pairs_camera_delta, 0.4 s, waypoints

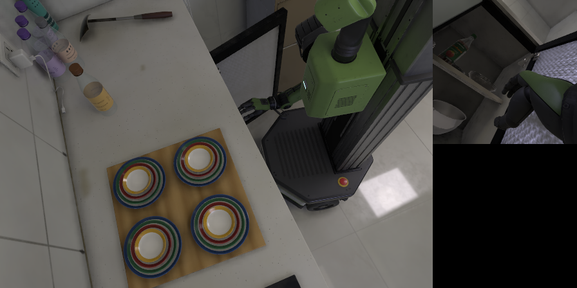R 128 -141 1468, -80 44 41, -54 -24 -80, 55, tips 15 12 125, 24 82 126, 6 82 125, -10 40 66. Base. Camera 1254, -11 -41 -90

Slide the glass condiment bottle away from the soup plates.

position x=+0 y=+0 z=+0 rotation rx=+0.0 ry=-0.1 rz=-0.1 grip=+1 index index_x=+1 index_y=+0 index_z=+0 middle middle_x=+0 middle_y=+0 middle_z=+0 ring ring_x=+0 ring_y=+0 ring_z=+0 | base forward=+0 left=+0 turn_left=+12.7
